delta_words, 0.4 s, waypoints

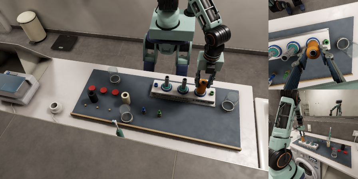R 257 781 572, 0 100 -1, 98 0 -18, 39. Base. Camera 914, -8 81 58, 100 9 0

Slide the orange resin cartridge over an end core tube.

R down 2 tipaway 0 open 10 B500500500
